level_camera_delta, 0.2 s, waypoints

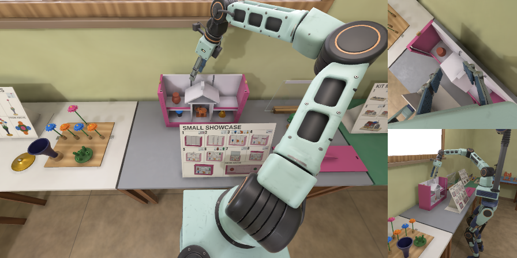R 14 458 628, -29 94 17, 50 0 87, 65. Base. Camera 810, 0 83 56, 100 0 0

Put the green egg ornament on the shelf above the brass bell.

R500500500499500501500 B500434501
